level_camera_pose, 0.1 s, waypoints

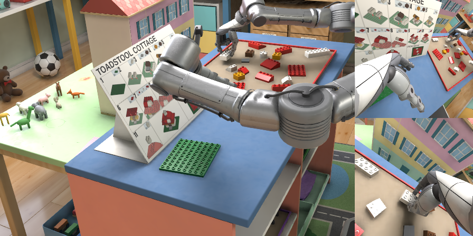R 156 666 1764, 0 100 0, -86 0 51, 13, tips 15 30 134, 16 72 135, 7 47 76, -11 44 68. L 75 540 1157, 76 57 30, 62 -50 -61, 104, tips 9 10 133, 25 -112 135, 6 -113 135, -11 -113 131. Base. Camera 716, -3 48 88, 100 7 0
R539666691500600500414500551013t500500500i500500500m500500500r500500500 L519635539576557530562450439104t500500500i500500500m500500500r500500500 B500500500

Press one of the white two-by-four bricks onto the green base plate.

R545659679500600500404500528000t503528490i505471489m500500496r500501496
